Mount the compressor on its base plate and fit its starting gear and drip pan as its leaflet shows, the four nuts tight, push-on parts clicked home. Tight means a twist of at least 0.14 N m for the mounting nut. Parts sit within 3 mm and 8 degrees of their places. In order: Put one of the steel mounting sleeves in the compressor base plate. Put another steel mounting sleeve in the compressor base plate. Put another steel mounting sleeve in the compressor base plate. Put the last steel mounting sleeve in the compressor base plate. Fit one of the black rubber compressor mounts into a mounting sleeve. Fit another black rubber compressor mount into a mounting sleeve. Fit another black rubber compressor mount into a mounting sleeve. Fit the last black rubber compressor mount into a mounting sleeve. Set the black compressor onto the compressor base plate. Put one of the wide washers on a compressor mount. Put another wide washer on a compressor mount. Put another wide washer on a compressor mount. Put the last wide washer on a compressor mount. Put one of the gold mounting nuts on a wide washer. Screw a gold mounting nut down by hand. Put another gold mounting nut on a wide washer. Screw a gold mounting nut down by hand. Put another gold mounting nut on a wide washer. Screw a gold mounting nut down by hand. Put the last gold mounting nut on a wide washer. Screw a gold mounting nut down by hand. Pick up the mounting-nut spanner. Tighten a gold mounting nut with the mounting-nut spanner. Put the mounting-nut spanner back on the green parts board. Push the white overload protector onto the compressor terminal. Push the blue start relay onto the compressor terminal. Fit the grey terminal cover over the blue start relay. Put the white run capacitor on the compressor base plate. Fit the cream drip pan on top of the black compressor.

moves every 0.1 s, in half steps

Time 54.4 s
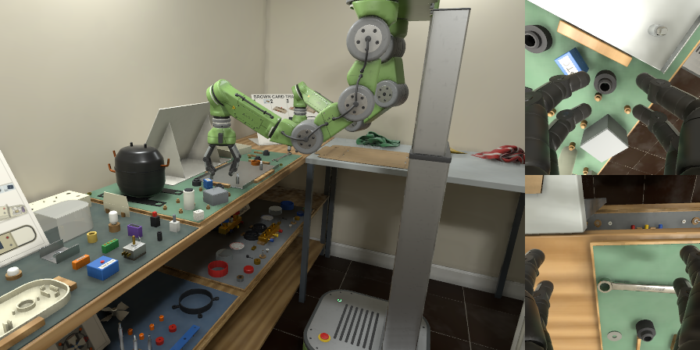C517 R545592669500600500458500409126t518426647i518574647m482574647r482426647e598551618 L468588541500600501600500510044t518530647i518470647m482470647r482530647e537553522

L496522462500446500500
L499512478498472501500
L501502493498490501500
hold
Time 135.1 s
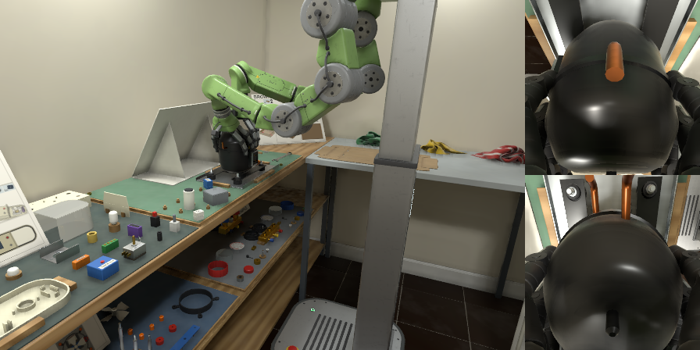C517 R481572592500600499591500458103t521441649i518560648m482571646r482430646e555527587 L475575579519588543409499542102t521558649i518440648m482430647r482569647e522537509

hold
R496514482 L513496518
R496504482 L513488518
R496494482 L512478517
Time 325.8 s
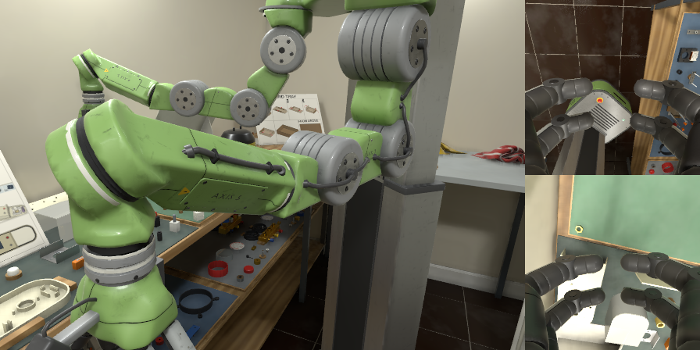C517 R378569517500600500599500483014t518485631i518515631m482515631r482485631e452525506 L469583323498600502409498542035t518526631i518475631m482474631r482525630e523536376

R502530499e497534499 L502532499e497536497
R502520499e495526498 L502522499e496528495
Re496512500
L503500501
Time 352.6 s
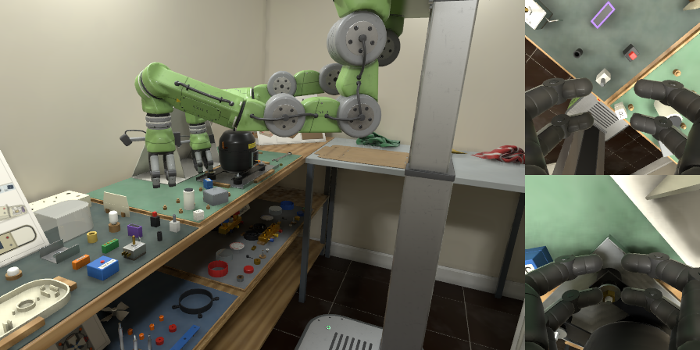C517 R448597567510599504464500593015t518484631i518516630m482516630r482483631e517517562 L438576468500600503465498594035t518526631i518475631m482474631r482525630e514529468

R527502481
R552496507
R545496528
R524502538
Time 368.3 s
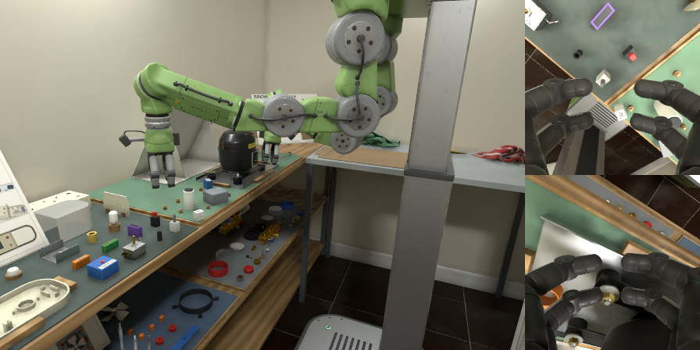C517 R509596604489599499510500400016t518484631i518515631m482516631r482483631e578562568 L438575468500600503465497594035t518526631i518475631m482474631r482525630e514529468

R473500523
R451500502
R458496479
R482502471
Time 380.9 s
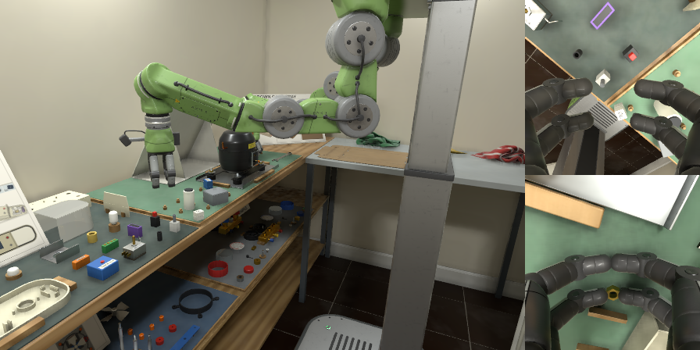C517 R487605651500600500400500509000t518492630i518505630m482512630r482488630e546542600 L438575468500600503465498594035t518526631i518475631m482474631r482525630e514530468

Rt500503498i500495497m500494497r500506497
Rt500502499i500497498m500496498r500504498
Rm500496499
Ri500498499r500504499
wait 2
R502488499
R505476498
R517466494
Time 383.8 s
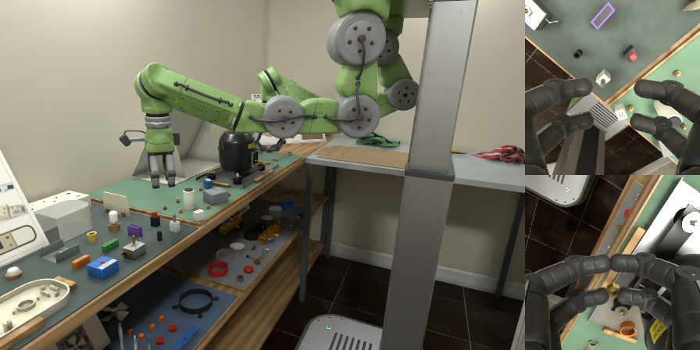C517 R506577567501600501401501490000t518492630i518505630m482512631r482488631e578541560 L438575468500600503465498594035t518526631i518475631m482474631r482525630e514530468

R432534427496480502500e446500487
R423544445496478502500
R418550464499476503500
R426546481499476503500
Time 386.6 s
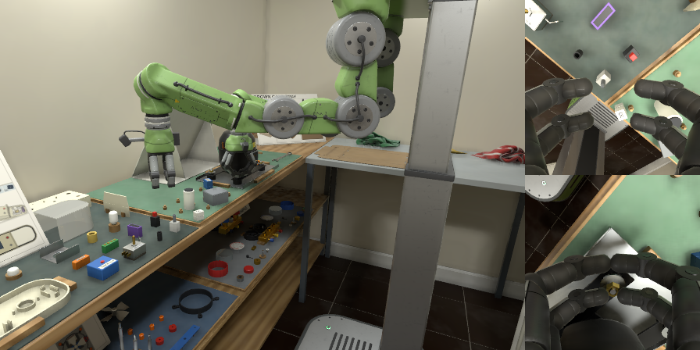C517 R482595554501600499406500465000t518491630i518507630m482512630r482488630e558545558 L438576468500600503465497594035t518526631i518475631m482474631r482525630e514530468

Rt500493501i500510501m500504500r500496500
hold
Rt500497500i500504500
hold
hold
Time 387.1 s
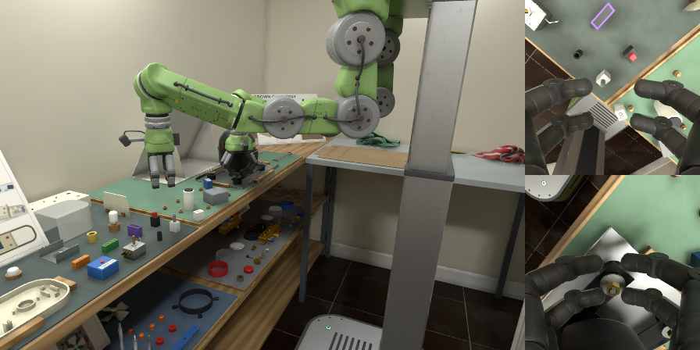C517 R482595554501600499406500465015t518485631i518515631m482516631r482484631e558545558 L438576468500600503465497594035t518526631i518475631m482474631r482525630e514530468

R509502496506500504500
R523508488519500507500
R522510499521500508500
R502506530m500499500
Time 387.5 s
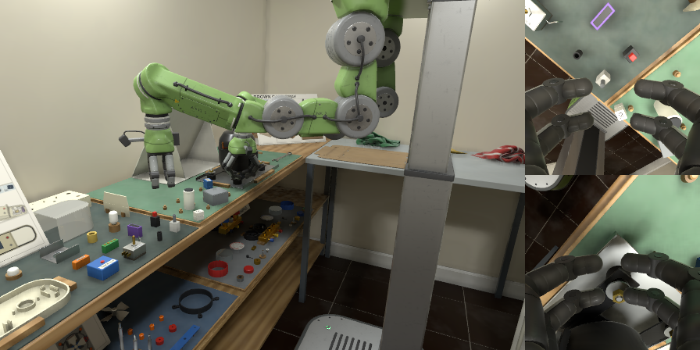C517 R484596553497600508406500465015t518484631i518515631m482519631r482484631e562547556 L438576468500600503465497594035t518526631i518475631m482474631r482525630e514530468

R482504539
R470504522m500495499
R477500488
R499498459501500502500m500499500
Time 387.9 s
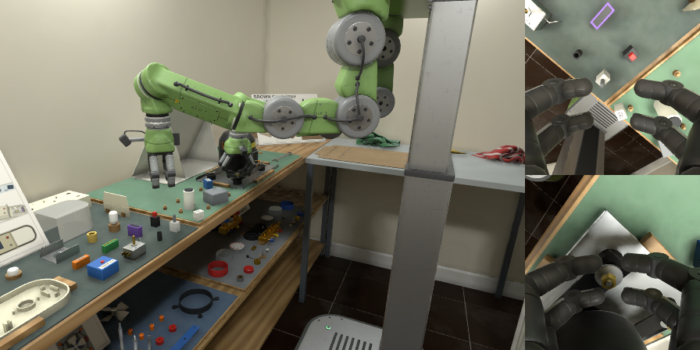C517 R479597557497600509406500465015t518484631i518515631m482515631r482484631e558547556 L438576468500600503465498594035t518526631i518475631m482474631r482525630e514530468

R522496457
R538496478
R528498514r500504499
R504500544
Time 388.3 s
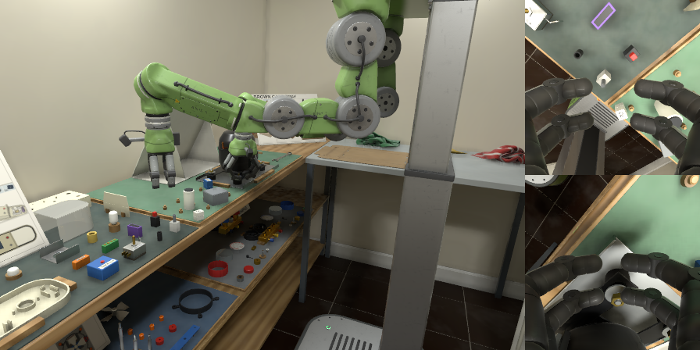C517 R484597552496599510406499465015t518484631i518515631m482516631r482484631e563548555 L438575467500600503465497594035t518526631i518475631m482474631r482525630e514530468

R479500547r500501500
R469502525m500495498
R477500488
R500498456
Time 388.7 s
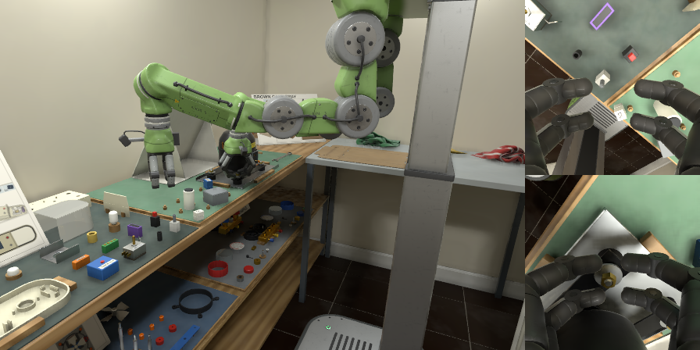C517 R479597557496599510406500465015t518484631i518515631m482515631r482485631e558547556 L438576468500600503465498594035t518526631i518475631m482474631r482525630e514530468

R524498456m500500499
R538498478m500501500
R528498514r500504498e523500507
R503500545r500501499e502494514
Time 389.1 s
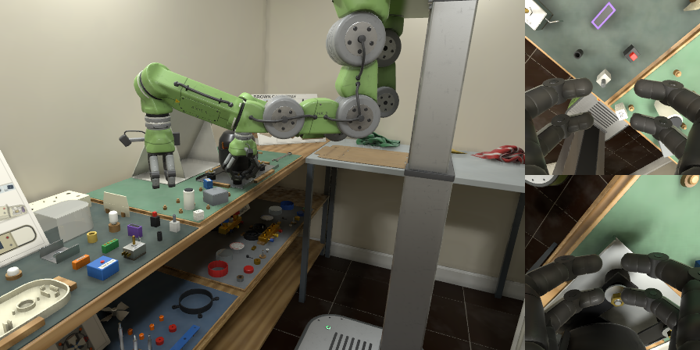C517 R485597553496599510406499465015t518484631i518515631m482517631r482484631e563548555 L439575467500600503465497594035t518526631i518475631m482474631r482525630e514530468

R479500547m500499500e479492512
R469502523m500495499e467492504
R478500486m500497499e475494494
R503496457m500499500e496500486
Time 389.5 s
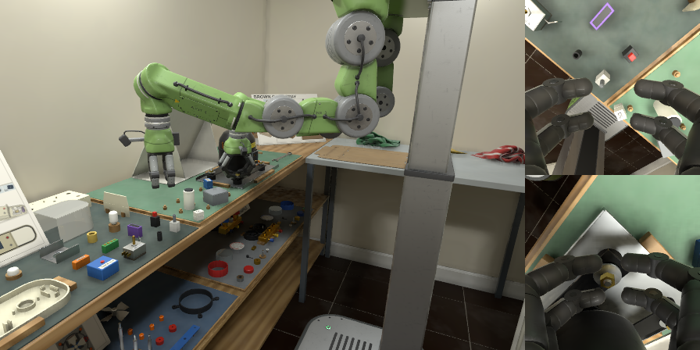C517 R479597557496599510406500465015t518484631i518515631m482515631r482485630e558546556 L438576468500600503465498594035t518526631i518475631m482474631r482525630e514530468

R525496458e517506488
R538498478e530508498
R526500515e520504506
R504500544
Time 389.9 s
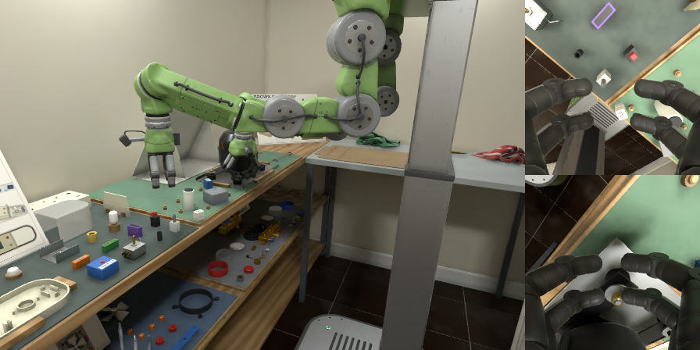C517 R484597552496599510406499465015t518484631i518515631m482515631r482484631e563548555 L438575468500600503465497594035t518526631i518475631m482474631r482525630e514529468

R481500546
R469502523m500495498
R476500487
R500496456m500499499
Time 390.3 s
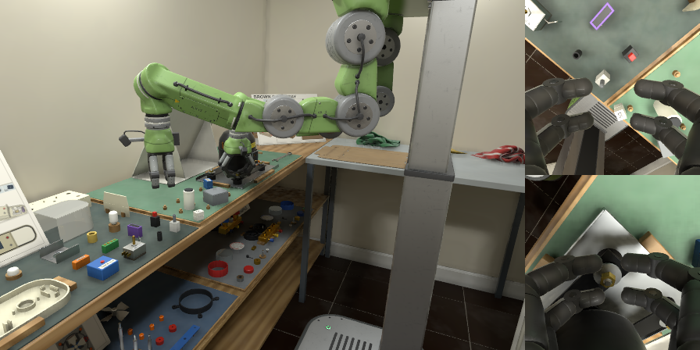C517 R479597557496599510406500465015t518484631i518515631m482515631r482484630e558546556 L438576468500600503465498594035t518526631i518475631m482474631r482525630e514529468

R525498458
R538498478
R528498514
R503498545
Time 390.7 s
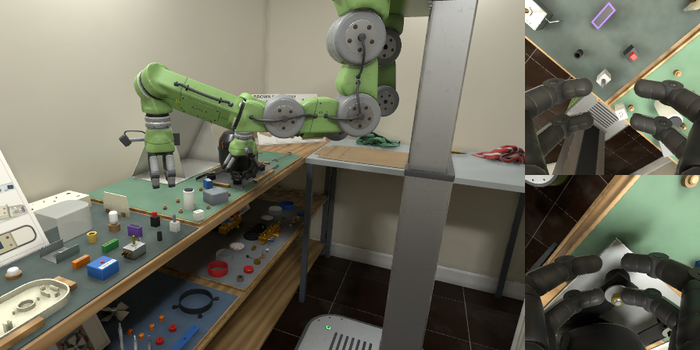C517 R484596552496599510406499465015t518484631i518515631m482516631r482484631e563548555 L438575467500600503465497594035t518526631i518475631m482474631r482525630e514529468

R479500547m500499500
R469504523
R479500488
R503498457
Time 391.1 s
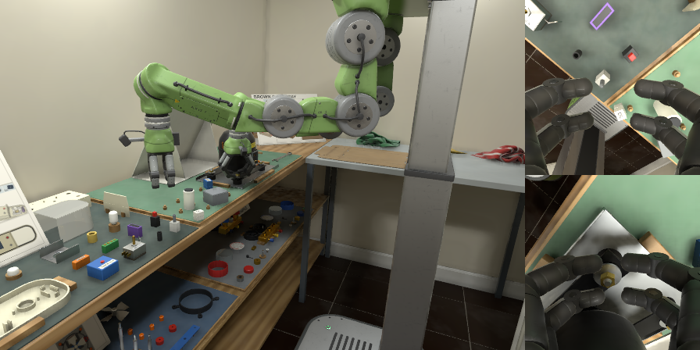C517 R479597557496599510406500465015t518484631i518515631m482516631r482484630e558547556 L438576468500600502465498594035t518526631i518475631m482474631r482525630e514529468

R524498456
R539498476
R526496515r500503499
R503500545r500501500
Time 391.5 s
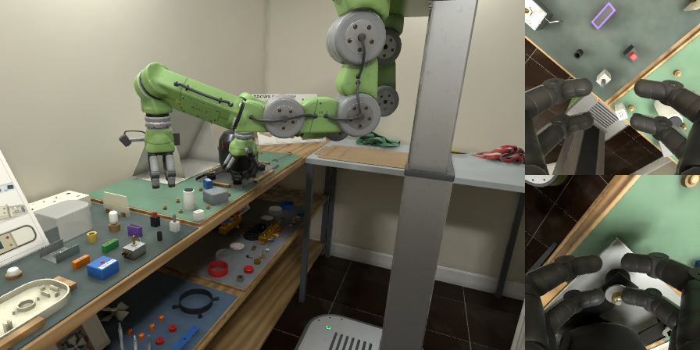C517 R485596553496599510406499465015t518484631i518515631m482517631r482484631e563548555 L438575467500600503465497594035t518526631i518475631m482474631r482525630e514529468

R479500547
R469502523m500495498
R479500488m500498499
R503498457
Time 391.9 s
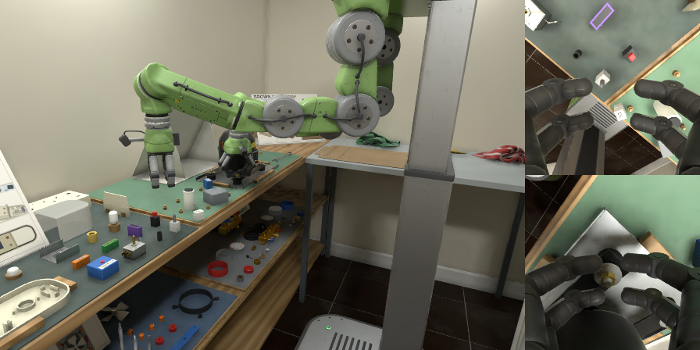C517 R479597557496599510406500465015t518484631i518515631m482515630r482485631e558547556 L438576468500600502465498594035t518526631i518475631m482474631r482525630e514529468

R524498456
R538498476
R526498515
R503500545
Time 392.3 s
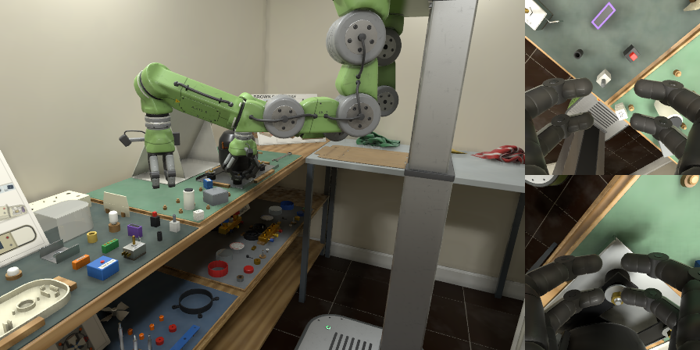C517 R484596552496599510406499465015t518484631i518515631m482516631r482484631e563548555 L438575467500600503465497594035t518526631i518475631m482474631r482525630e514529468

R479500547m500499500
R469502523m500495499
R479500488
R503496457m500499500
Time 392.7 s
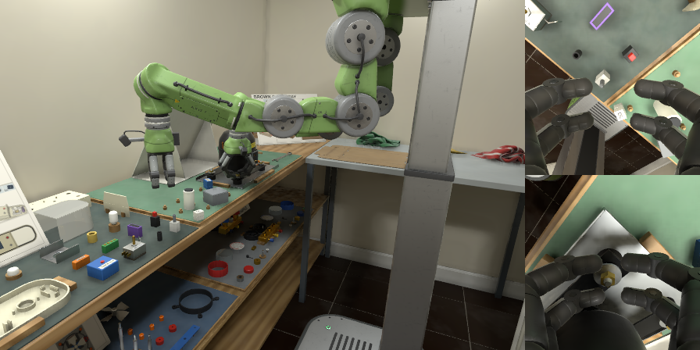C517 R479597557496599510406500465015t518484631i518515631m482515631r482484631e558547556 L438576468500600502465498594035t518526631i518475631m482474631r482525630e514529468

R524496456
R538498476
R526500515
R503500545
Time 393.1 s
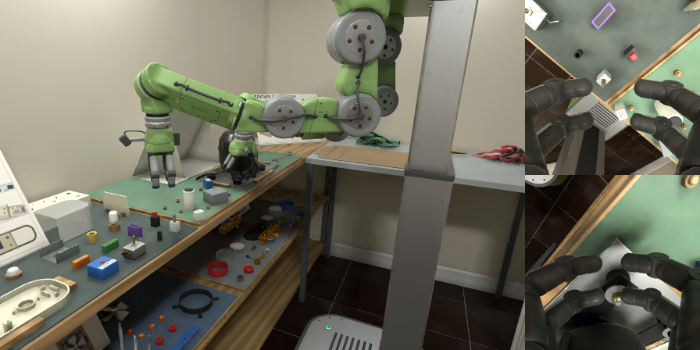C517 R484597552496599510406499465015t518484631i518515631m482516631r482484631e562549555 L438575467500600503465497594035t518526631i518475631m482474631r482525630e514529468

R479500547
R469502525
R477500488m500498499
R503498457
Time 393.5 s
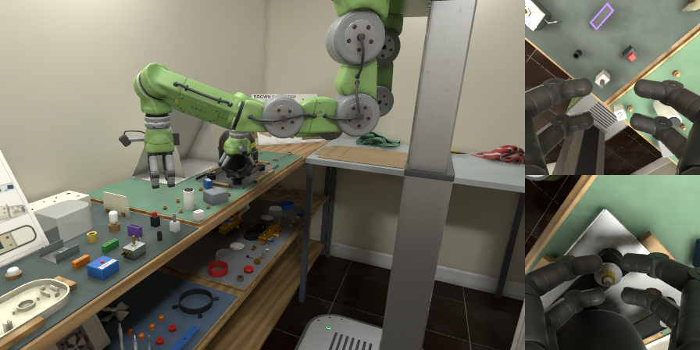C517 R479597557496599510406500465015t518484631i518515631m482515631r482484631e558547556 L438576468500600502465498594035t518526631i518475631m482474631r482525630e514529468

R524496456
R539498476
R528498514
R503500545
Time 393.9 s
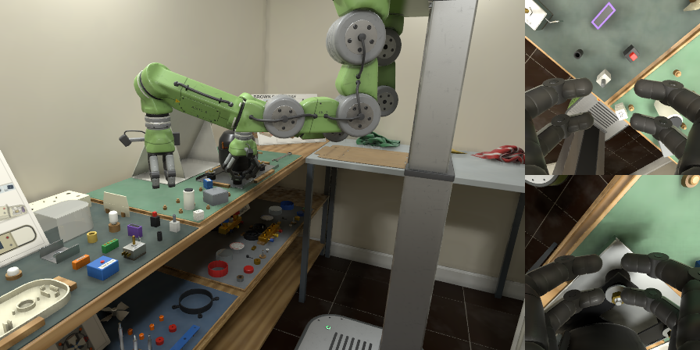C517 R485597552496599510406499465015t518484631i518515631m482516631r482484631e563549555 L438575467500600503465497594035t518526631i518475631m482474631r482525630e514529468

R486500541m500499500
R489502509m500495498
R495500485
R500498485
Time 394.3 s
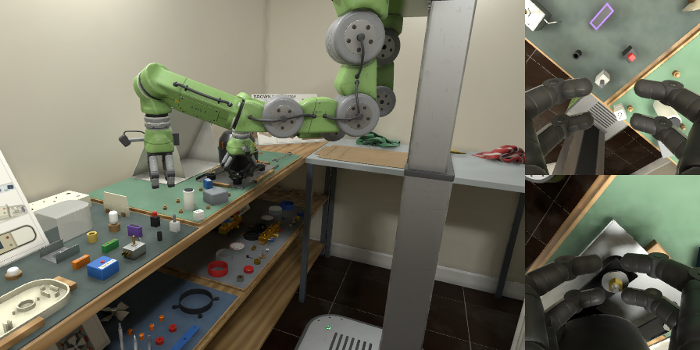C517 R482597556496599510406500465015t518484631i518515631m482515631r482484631e560548556 L438576468500600503465498594035t518526631i518475631m482474631r482525630e514529468

Rm500501500
Rm500501500
hold
R507498497
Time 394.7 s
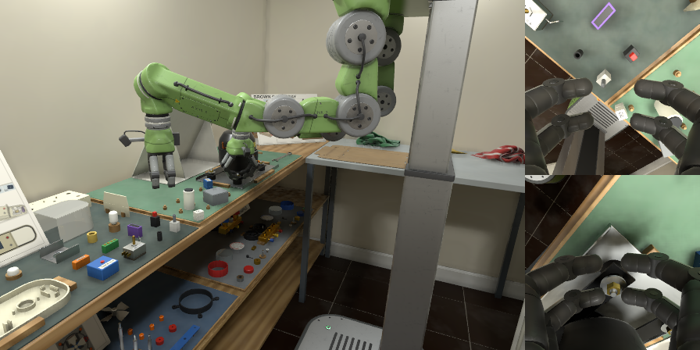C517 R482597555496599510406500465015t518484631i518515631m482516630r482484631e560548556 L438575468500600503465497594035t518526631i518475631m482474631r482525630e514529468

R520498487
R521498497
R502498528
R482498539499502498500m500497499
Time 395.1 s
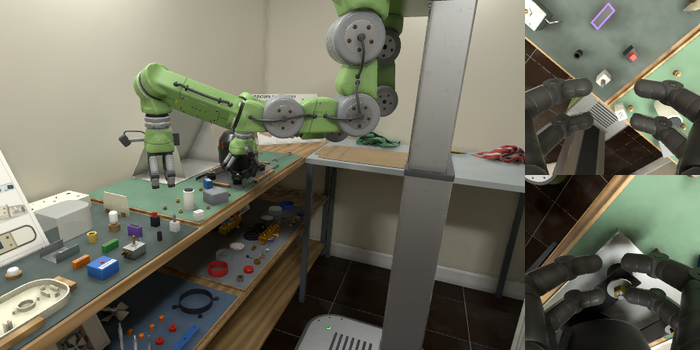C517 R484596555496599510406499465015t518484631i518515631m482519631r482484631e562549556 L438576468500600503465497594035t518526631i518475631m482474631r482525630e514529468

R471500518m500495499
R476500487
R501498458m500499500
R523498459
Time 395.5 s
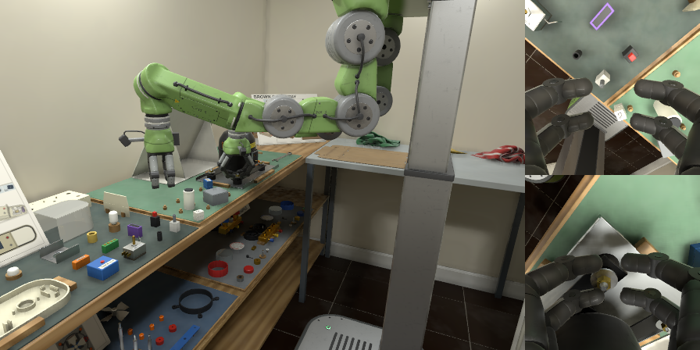C517 R479596555497599510406500466015t518484631i518515631m482515630r482481632e557548555 L438576468500600503465498594035t518526631i518475631m482474631r482525630e514529468

R540500473
R528498514
R504498544
R479500547
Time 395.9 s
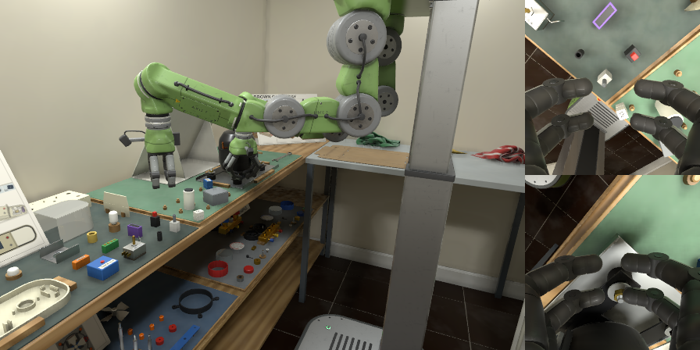C517 R484596554496599510406500465015t518484631i518515631m482520632r482484631e562549556 L439575467500600503465497594035t518526631i518475631m482474631r482525630e514529468

R468504526
R477500488
R501498458
R525496458
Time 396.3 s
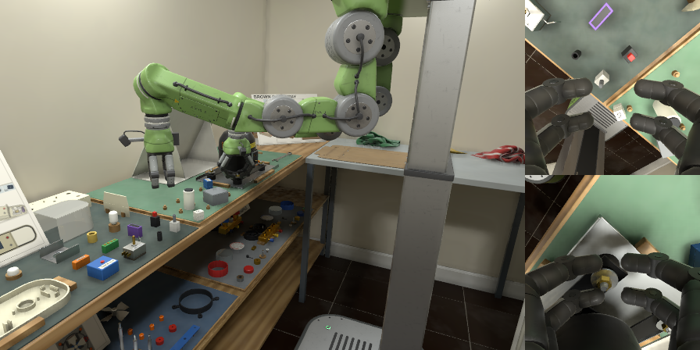C517 R479597556497599511406500466015t518484631i518515631m482516631r482482632e557548555 L438576469500600502465498594035t518526631i518475631m482474631r482525630e514529468

R542498472
R528498509
R502500543
R479500547
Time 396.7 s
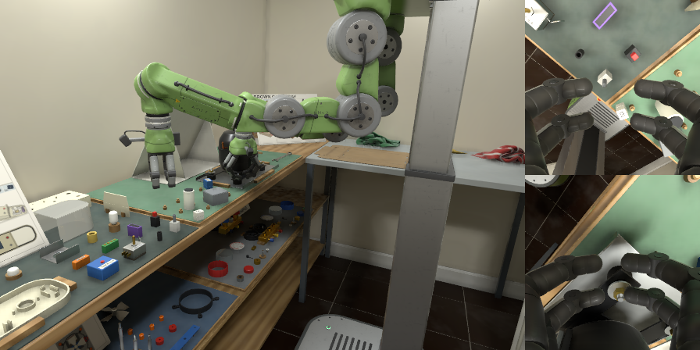C517 R484596554496599510406500465015t518484631i518515631m482520632r482484631e561549556 L439575467500600503465497594035t518526631i518475631m482474631r482525630e514529468

R468502526
R477500488
R502498455
R518496461
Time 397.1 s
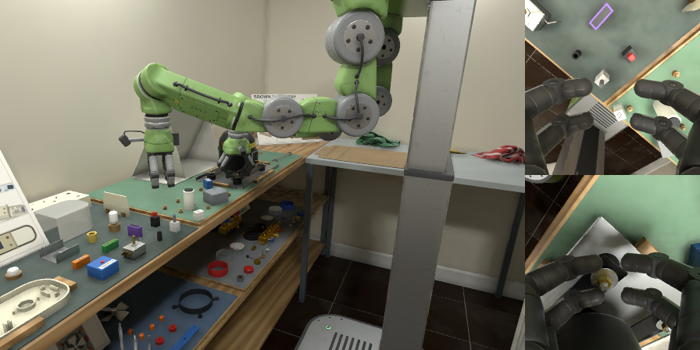C517 R479597556496599511406500466015t518484631i518515631m482516631r482483632e557548555 L438576468500600502465498594035t518526631i518475631m482474631r482525630e514529468

R524498485
R522500495r500502498
R510496502
hold
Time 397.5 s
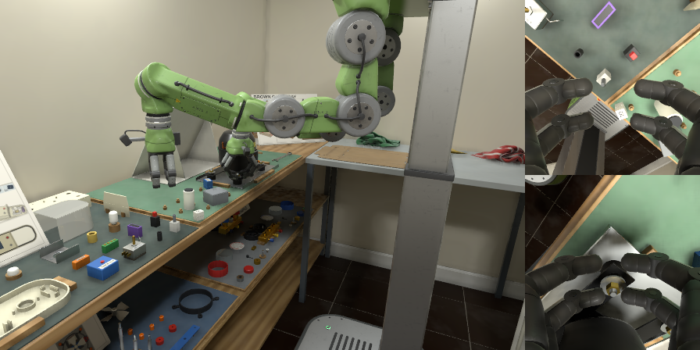C517 R482596554496599510406500465015t518484631i518515631m482515631r482485631e560549555 L439575467500600503465497594035t518526631i518475631m482474631r482525630e514529468

hold
hold
hold
hold
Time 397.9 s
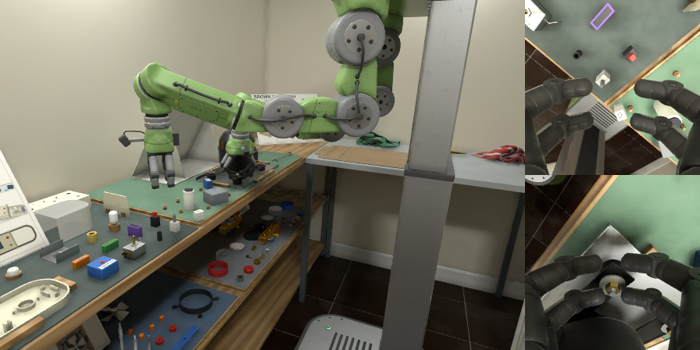C517 R482597555497600509406500466015t518484631i518515631m482515631r482485631e559549556 L438576468500600503465498594035t518526631i518475631m482474631r482525630e514529468

R504496500
hold
hold
hold
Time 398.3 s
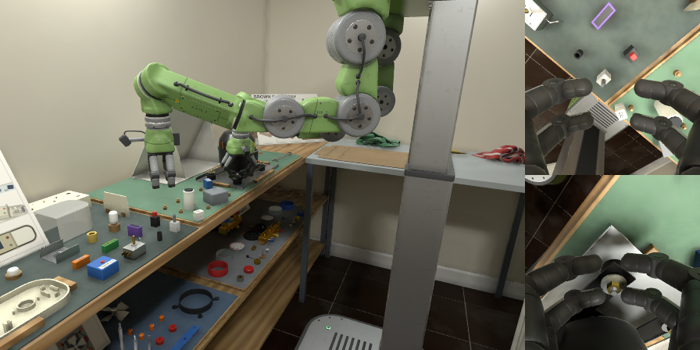C517 R482596555497599510406500466015t518484631i518515631m482515631r482485631e560549556 L438575468500600503465497594035t518526631i518475631m482474631r482525630e514529468

hold
R513480494500496500500t500495500i500506500m500506500r500494500
R528460483502488499500t500493500i500508500m500508500r500492500
R556450473504470498500m500507500r500493500
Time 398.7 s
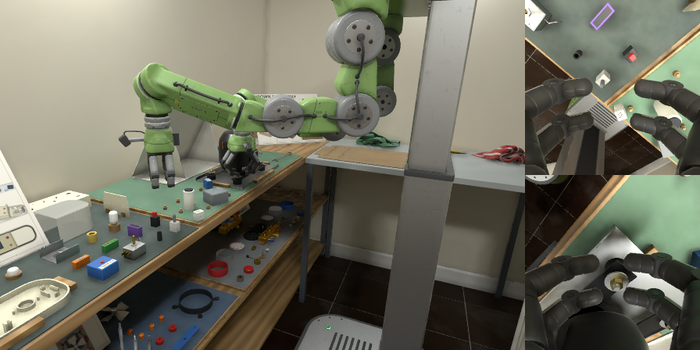C517 R484593553496599510407500462023t518480631i518519631m482519631r482481631e561548555 L438576468500600503465498594035t518526631i518475631m482474631r482525630e514529468

R584452473507450497500
R596452494507428492500
R592452524508410488500
R572458562507402486500
